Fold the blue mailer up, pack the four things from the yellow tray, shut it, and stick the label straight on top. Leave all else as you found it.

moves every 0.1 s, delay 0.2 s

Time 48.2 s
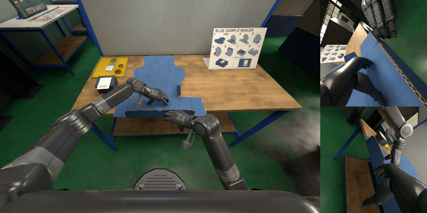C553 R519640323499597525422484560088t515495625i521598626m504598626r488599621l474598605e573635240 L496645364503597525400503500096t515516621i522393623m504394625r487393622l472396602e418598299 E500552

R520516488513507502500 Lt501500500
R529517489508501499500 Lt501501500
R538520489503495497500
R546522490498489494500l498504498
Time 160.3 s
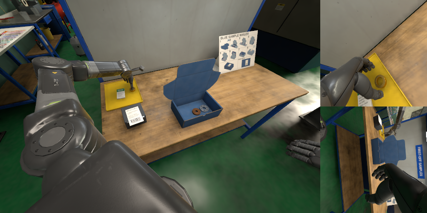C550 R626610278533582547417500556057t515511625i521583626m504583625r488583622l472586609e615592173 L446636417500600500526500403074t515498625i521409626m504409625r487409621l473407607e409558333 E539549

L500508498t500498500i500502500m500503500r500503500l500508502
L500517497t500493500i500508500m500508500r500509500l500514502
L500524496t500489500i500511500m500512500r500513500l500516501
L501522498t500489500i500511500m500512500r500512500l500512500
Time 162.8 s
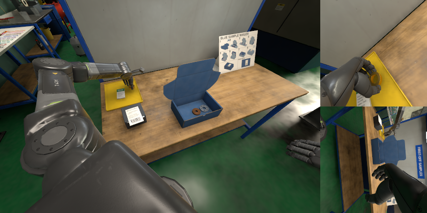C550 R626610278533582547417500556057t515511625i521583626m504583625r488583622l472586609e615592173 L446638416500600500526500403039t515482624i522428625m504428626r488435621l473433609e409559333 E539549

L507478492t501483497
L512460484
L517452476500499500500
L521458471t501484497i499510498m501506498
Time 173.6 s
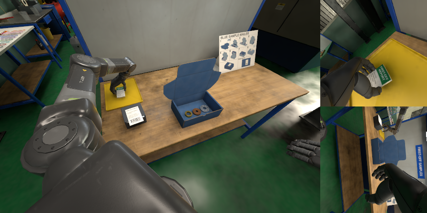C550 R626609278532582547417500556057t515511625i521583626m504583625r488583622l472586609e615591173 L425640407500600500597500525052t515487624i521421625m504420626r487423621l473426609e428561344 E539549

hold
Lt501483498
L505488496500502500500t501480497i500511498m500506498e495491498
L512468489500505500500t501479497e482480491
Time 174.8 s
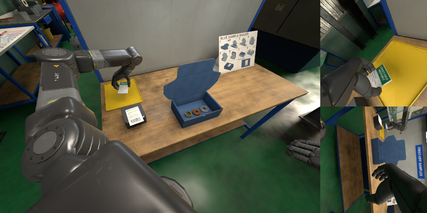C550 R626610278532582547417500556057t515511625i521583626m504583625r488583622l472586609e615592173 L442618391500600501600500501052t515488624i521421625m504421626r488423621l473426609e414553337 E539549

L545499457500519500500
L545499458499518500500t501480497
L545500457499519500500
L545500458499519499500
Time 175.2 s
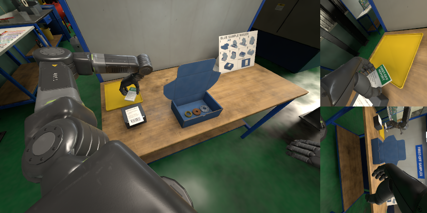C550 R626610278533582547417500556057t515511625i521583626m504583625r488583622l472586609e615592173 L456618377499600500598501479052t515488624i521421625m504421626r488423621l473426609e415552337 E539549

L545499458499519499500e530492514
L545499459499518500500
L546499463499518500500
L547499469499517500500t501481497i500511499m501507498
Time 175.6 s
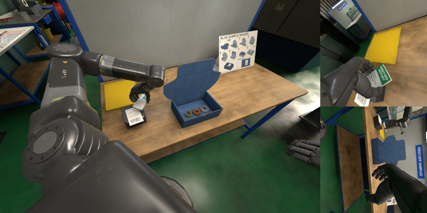C550 R626609278533582547417500556057t515511625i521583626m504583625r488583622l472586609e615592173 L476618358500600500588500452052t515488624i521421625m504421626r488423621l473426609e424550342 E539549

L549499477500516499500
L550500486500515500500
L552500496500514500500e549496507
L553500505499513500500e548495503
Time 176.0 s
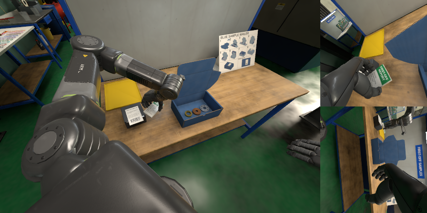C550 R625609278533582547417500556057t515511625i521583626m504583625r488583622l472586609e615591173 L494617346500600500575501433052t515488624i521421625m504421626r488423621l473426609e441547348 E539549

L555499512500512499500e546495500
L556500516500511499500e544497498
L557499519500511499500
L557499520500510499500
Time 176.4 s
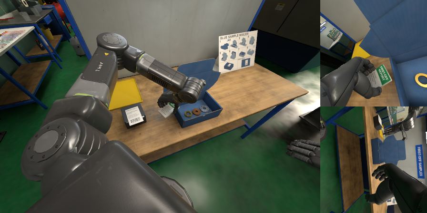C550 R625610278532582547417500556057t515511625i521583626m504583625r488583622l472586609e614592173 L515618346499600500562501421052t515488624i521421625m505421626r488423621l473426609e460547350 E539549

L556499520500510499500
L556500521500511499500
L556499521501511499500e540502487
Re499499500 L555500520501511499500e541502486
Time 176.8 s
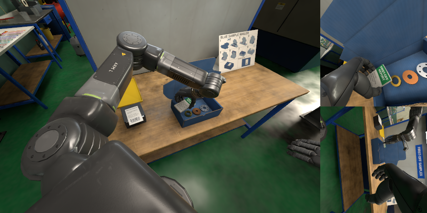C550 R625609278532582547417500556057t515511625i521583626m504583625r488583622l472586609e614591173 L537617354499600499550500413052t515488624i521421625m505421626r488423621l473426609e477546347 E539549

L548507518501509499500
L535521514500507500500
L519538508500504500500
L507550504
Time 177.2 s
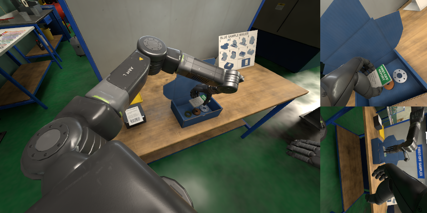C550 R625610278532582547417500556057t515511625i521583626m504583625r488583622l472586609e614592173 L559619361500600500537500407052t515488624i521421625m505421626r488423621l473426609e492549342 E539549

L500551502e510529494
L497538501501500499500
L498521500t502481497
hold
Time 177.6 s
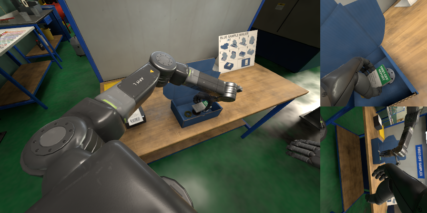C550 R625610278532582547417500556057t515511625i521583626m504583625r488583622l472586609e614592173 L564634363499600499534500406052t515488624i521421625m505421626r488423621l473426609e499560339 E539549

L498502500
Lt502479497i499513498r499500501
hold
Lt501484499i499510499m500506499
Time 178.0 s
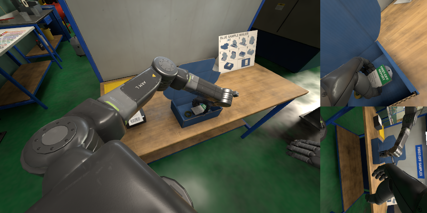C550 R625610278532582547417500556057t515511625i521583626m504583625r488583622l472586609e614592173 L564642363500600500534500406052t515488624i521421626m505420626r488423621l473426609e500563338 E539549

L498500500t500495500i500503500m500502500r501500500
L498499500t500501500i501500500m500499500l500499500
L498498500t500501500i501499500m500499500r501498500l500498500
L498494500t500501500i500498500m500498500r500497500l500497500
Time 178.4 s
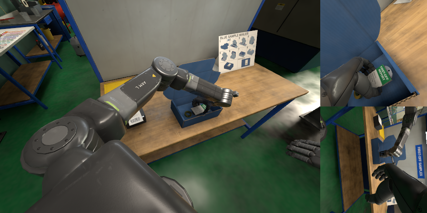C550 R625610278532582547417500556057t515511625i521583626m504583625r488583622l472586609e614592174 L564642363499600500533500406053t516489624i521420626m504420626r488423621l473426609e500563338 E539549

L498477500t500502500i500497500m500497500r500496500l500497500
L498457500t500505500i500494500m500494500r500492500l500493500
L497446499500501500500t500509500i500490500m500490500r499487500l500487500e490469506
L495450497500503500500i500491500m500491500r499488500l500487499e490469505
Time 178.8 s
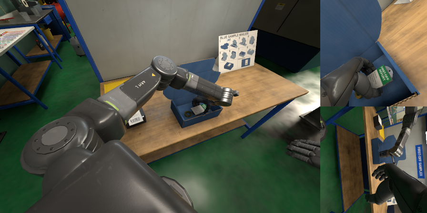C550 R625610278532582547417500556057t515511625i521583626m504583625r488583622l472586609e614592173 L564639363500600500534500406058t516491624i521418626m504418626r488421621l473423609e499561339 E539549

L487463492500507500500e481474508
L480475488500512500500l500495498e472479512
L472486484499516500500t499500500e463483513
L469490482499518500500
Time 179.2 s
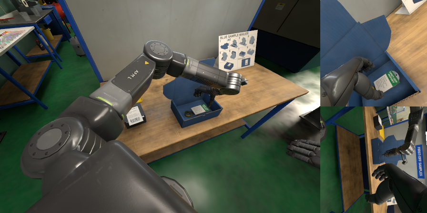C550 R625610278532582547417500556057t515511625i521583626m504583625r488583622l472586609e614592173 L562621362500600501530501405076t516499624i521408626m504408626r488407621l473409608e494550342 E539549

L468491481500519500500
L469493481500519500500
L470493481500519500500
L469492481499519500500
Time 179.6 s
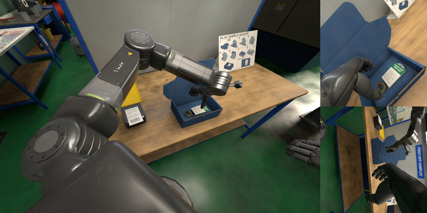C550 R625610278532582547417500556057t515511625i521583626m504583625r488583622l472586609e614592173 L552616356500600500507500400077t515499624i521407626m504407626r487407621l473407608e479544346 E539549

L469492481499519500500e458493503
L468492481500519500500e457494501
L468492481500519500500e458493498
L470493482500518501500e460496497
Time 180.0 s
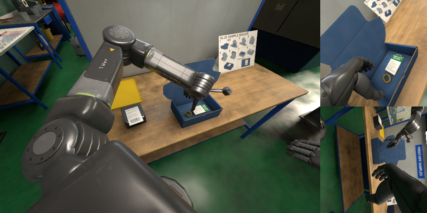C550 R625610278532582547417500556057t515511625i521583626m504583625r488583622l472586609e614592173 L542614349500600500484500401077t515499624i521407626m504407626r487407621l473407608e463542349 E539549

L481495488500512500500
hold
L499499499499501500500
hold
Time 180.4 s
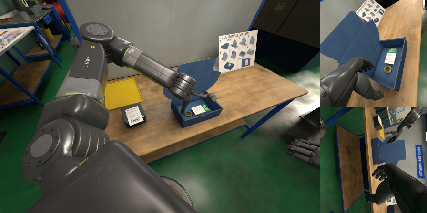C550 R626609278532582547417500556057t515511625i521583626m504583625r488583622l472586609e615592174 L530611342500600501459501409077t515499624i521407626m504407626r487407621l473407608e449540348 E539549

hold
hold
hold
hold
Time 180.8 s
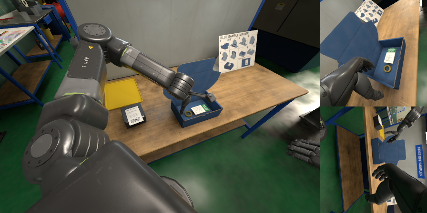C550 R625609278532582547417500556057t515511625i521583626m504583625r488583622l472586609e614592173 L529611342500600500459500409077t515499624i521407626m504407626r487407621l473407608e448540348 E539549

L498500501
L497500501
hold
hold
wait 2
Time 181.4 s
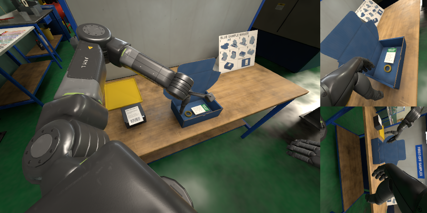C550 R625609278532582547417500556057t515511625i521583626m504583625r488583622l472586609e614592173 L529611342500600500459500409077t515499624i521407626m504407626r487407621l473407608e448540348 E539549

B501497505
B503491513
B505484524
B507478533
B509473542
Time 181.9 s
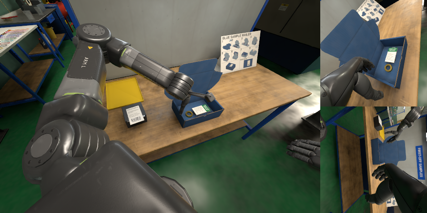C550 R626609278533582547417501556057t515511625i521583626m504583625r488583622l472586609e614592172 L529611342500600500459500409077t515499624i521407626m504407626r487407621l473407608e449540348 E539549

B512467550
L501499500 B514462559
B515458565
B517455570
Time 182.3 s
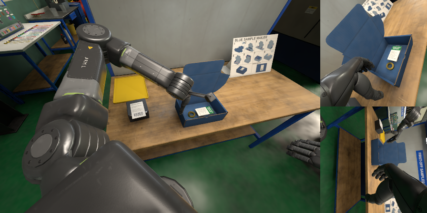C550 R626609278533582547417500556057t515511625i521583626m504583625r488583622l472586609e612592172 L529611342500600500459500409077t515499624i521407626m504407626r487407621l473407608e449540350 E539549

B519452576
B520449580
B520447583
B521446584
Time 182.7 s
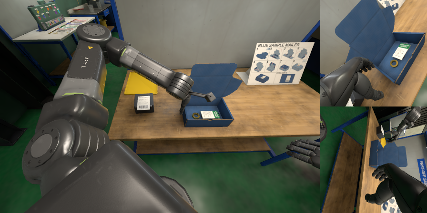C550 R626609278533582547417500556057t515511625i521583626m504583625r488583622l472586609e615592174 L529611342500600500459500409077t515499624i521407626m504407626r487407621l473407608e448540348 E539549

B521447584
B520447583
B520448581
B519451577
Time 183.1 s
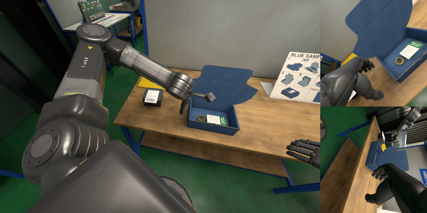C550 R625609278532582547417500556057t515511625i521583626m504583625r488583622l472586609e610592172 L529611342500600500459500409077t515499624i521407626m504407626r487407621l473407608e449540351 E539549

B518453574
B516456568
B515460562
B513465555
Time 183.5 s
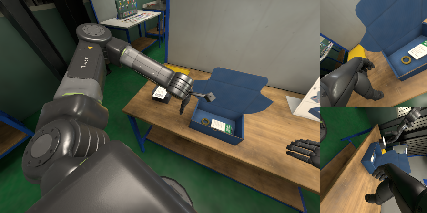C550 R625610278532582547417500556057t515511625i521583626m504583625r488583622l472586609e610592172 L529611342500600500459500409077t515499624i521407626m504407626r487407621l473407608e448540351 E539549

B511470547
B508476537
B506482528
B504488519
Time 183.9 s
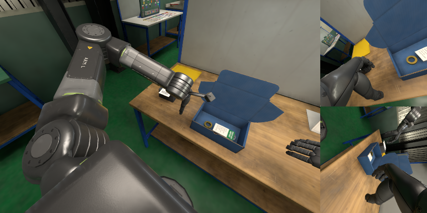C550 R625610278532582547417500556057t515511625i521583626m504583625r488583622l472586609e612592173 L529611342500600500459500409077t515499624i521407626m504407626r487407621l473407608e447540349 E539549

hold
hold
hold
hold
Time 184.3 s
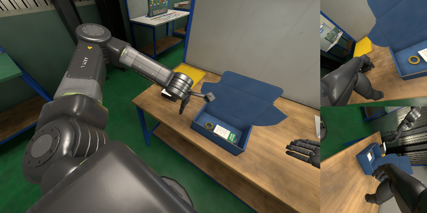C550 R625610278532582547417500556057t515511625i521583626m504583625r488583622l472586609e614592174 L529611342500600500459500409077t515499624i521407626m504407626r487407621l473407608e446540348 E539549

hold
hold
hold
hold
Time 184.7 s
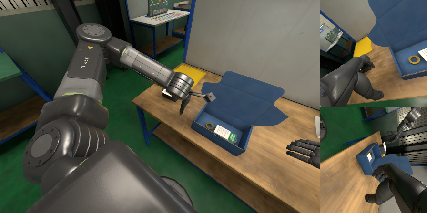C550 R626609278533582547417500556057t515511625i521583626m504583625r488583622l472586609e615592173 L529611342500600500459500409077t515499624i521407626m504407626r487407621l473407608e448540348 E539549

hold
E494500
E473502
E441504
E408507
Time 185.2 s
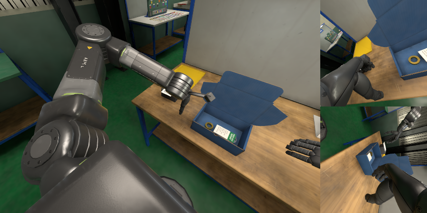C550 R625609279532582548417500555057t515511625i521583626m504583625r488583622l472586609e615592175 L528611342500600500460500408077t515499624i521407626m504407626r487407621l473407608e446540347 E538549

E386509
E382509
E399507
E432505
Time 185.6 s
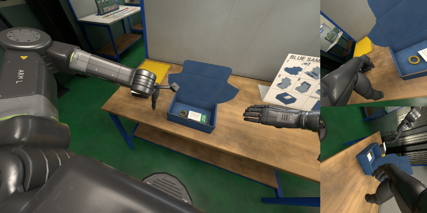C551 R598609322513582556402500522057t515511625i521583626m504583625r488583622l472586609e627591220 L485610345500600500495500400077t515499624i521407626m504407626r487407621l473407608e407539321 E517550

hold
hold
hold
hold
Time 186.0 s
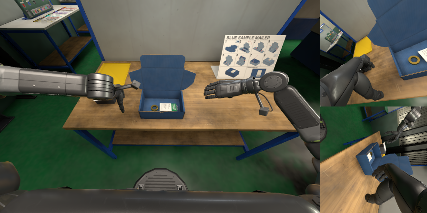C553 R568608347496582557400500493057t515511625i521583626m504583625r488583622l472586609e624591258 L452610337500600500524500403077t515499624i521407626m504407626r487407621l473407608e385539291 E500552

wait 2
R499496506499502506500t500498500i500502500m500502500r500502500l500502500 L498496502496495496500t500499500m500501500r500502500l499500500
R498493513498505512500t500495500i500505500m500506500r500505500l500505499 L496492504491490492500t500497500m500500499
R498490518498506515500r500505500 L494489506489487489500t501489500i499505500m500503499
R498490518498506515500 L494489505489488489500t500499500i499500500m500500499
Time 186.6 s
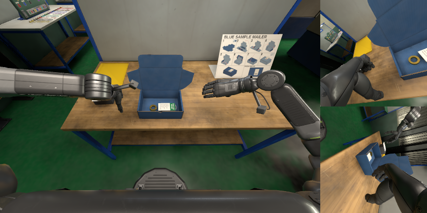C553 R567608347495582557400500492057t515511625i521583626m504583625r488583622l472586609e624591259 L451610336500600500525499403077t515499624i521407626m504407626r487407621l473407608e384539289 E500552

R498490518498506515500m500501500l500501500 L494490505489488489500t500491500i500505500m500504500
R497491517498507515500 L494490505488487489500t500504500i500499500m500500501
R497491517498507515500 L494490505488487489500
R498491517498507515500 L495489504489487489500m500499500
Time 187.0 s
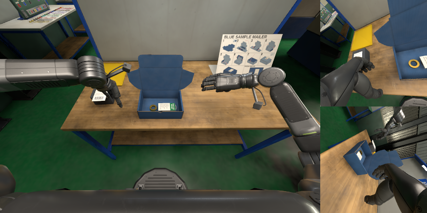C553 R566605355482581555403478501067t515506625i521588626m504588625r487588622l472591608e620595262 L450606338517597485541479411069t515494625i521410626m504409625r488409621l473409609e382539287 E500552

R498491517498506515500 L495490504489488489500
R498490517498506516500 L494490504489487489500t500501500
R497491517498506516500 L494491504488487489500
R497491517498507515500 L494490504488487489500e498501498
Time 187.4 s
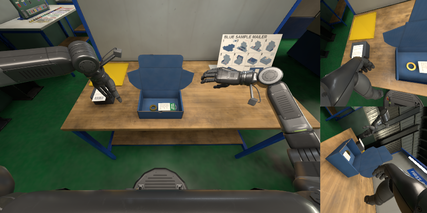C553 R565602361472579555409461510067t515506625i521588626m504588625r487588622l472591609e616599265 L449602340533591476550461422072t515496625i521409626m504409625r488409621l473409609e381539286 E500552

R498491517498507515500 L495491504488488489500e498501498
R498492516499507515500 L495491504489488489500e499501499
R498492516499506515500 L495491504489487489500
R497492515498506514500 L496491504489487489500
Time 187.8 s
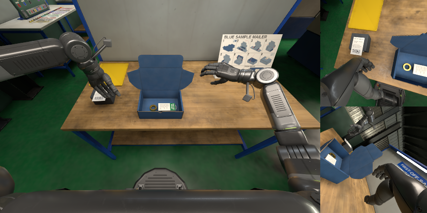C553 R563598369459572556422441519067t515506625i521588626m504588625r487588622l472591609e612602268 L448598342553579468555440442072t515497625i521409626m504410625r488409621l473409609e380540285 E500552

R496492514498506513500 L497491505489487490500
R496493513498506513500 L498492507489487490500
R496493513499505512500 L500492508489487490500
R496495512499505511500 L502493509489487490500
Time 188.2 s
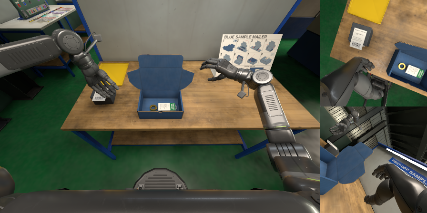C553 R562595375450565558436428527067t515506625i521588626m504588625r487588622l472591609e607606271 L447594344569565468553425462072t515497625i521409626m504410625r488409621l473409609e380541285 E500552

R494495511499504510500 L503493511488486490500
R494496510499504509500 L504494512488486490500
R493496509499503509500 L505494514489486491500
R493496507499503508500 L507493515489486491500
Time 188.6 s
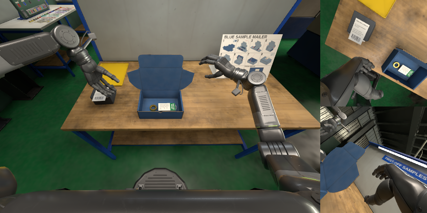C553 R560593380445559560449420531067t515506625i521588626m504588625r487588622l472591609e602609273 L448591347580552472549415480072t515497625i521409626m504410625r488409621l473409609e382543287 E500552

R493496506499503507500 L508494517489486491500
R493497505499503505500 L510494518488486491500
R492498505500502505500 L511495518488486492500e513501512
R492499505500502505500 L511494518489485492500
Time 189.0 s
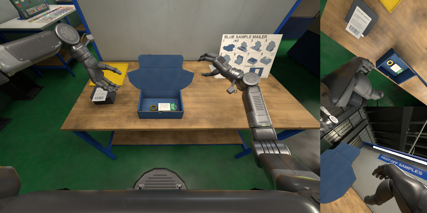C553 R557592384441553561461415535067t515506625i521588626m504588625r487588622l472591609e598611275 L451588354592536482538407506072t515497625i521409626m504410625r488409621l473409609e385545291 E500552

R492498505500502505500 L511494518489485492500
R492498504499502505500 L511495519489485491500
R491498504499502505500 L511495519488486491500
R492499505499502505500 L511495519489486491500
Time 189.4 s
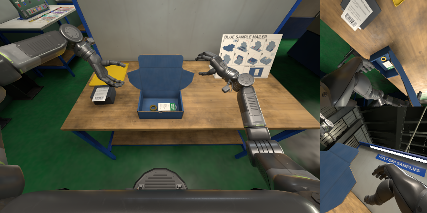C553 R554592387440549563467413537067t515506625i521588626m504588625r487588622l472591609e594612276 L455586362597524496524407527072t515497625i521409626m504409625r488409621l473409609e389546295 E500552

R492499505500502505500 L513494518489486492500e511513509
R493498504500502505500 L515495517490488493500e513517511
R494498502500502503500 L524498516492496495500e526519518
R497498501500501502500 L534501515495503496500e539518525
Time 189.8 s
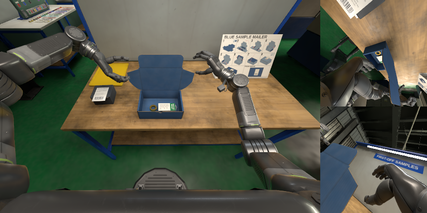C553 R551591389438546564474411539067t515506625i521588626m504588625r487588622l472591609e591614277 L460584371598513512507410544072t515497625i521409626m504409625r488409621l473409609e394550299 E500552

L541501510498509498500
L538501504499510500500
R500499499500500500500 L525498500500507500500
R499498498 L510498498501503500500
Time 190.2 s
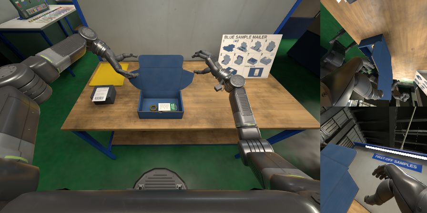C553 R549591390437544565478411539067t515506625i521588626m504588625r487588622l472591609e589615278 L471584377599509511502414552072t515497625i521409626m504409625r488409621l473409609e407556307 E500552

hold
L498499498
hold
hold
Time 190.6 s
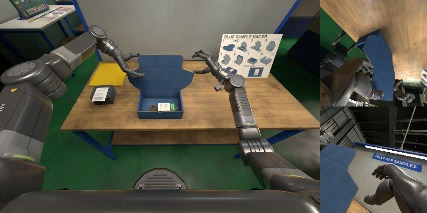C553 R549591390437543565478411539067t515506625i521588626m504588625r487588622l472591609e589615277 L477584376600509504506414551072t515497625i521409626m504409625r488409621l473409609e413556310 E500552

hold
R500498498 L501499498
R499498498
R499498498
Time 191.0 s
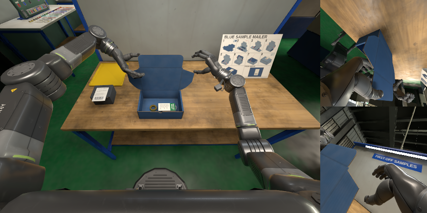C553 R549591390437544565478411539067t515506625i521588626m504588625r487588622l472591609e589615277 L477584376600509504506414551072t515497625i521409626m504409625r488409621l473409609e413556310 E500552

hold
L500499499
hold
L500499496504500500500t500496500i500503500m500505500r500506500l500505501
L499499491512500500500l500505501
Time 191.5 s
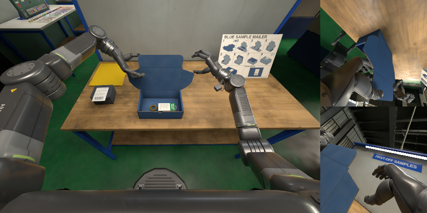C553 R549591390437544565478411539067t515506625i521588626m504588625r487588622l472591609e589615277 L477584376600509504506414551072t515497625i521409626m504409625r488409621l473409609e413556310 E500552

L498499487518499500500i500503500m500505500r500505500l500504500
L498500485521499500500t500496500i500503500m500504500r500504500l499499499
L499500485521499500500i500503500l499497498
L499501485522499500500t499501500i500503500
